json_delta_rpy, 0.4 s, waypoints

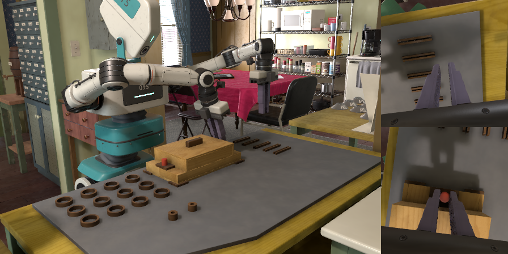R 467 81 69, 3 31 -95, 100 -9 1, 18. L 470 360 138, 0 0 -100, 9 100 0, 16. Base. Camera 1308 -964 494, -66 70 -26, 73 68 -3

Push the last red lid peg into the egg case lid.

{"right": {"position": {"x": 0.1, "y": 0.1, "z": -0.9}, "rotation": {"roll": -0.8, "pitch": 0.3, "yaw": 0.0}, "grip": 0.27}, "left": {"position": {"x": 1.3, "y": 0.4, "z": -0.6}, "rotation": {"roll": 0.0, "pitch": 0.1, "yaw": 0.0}}}
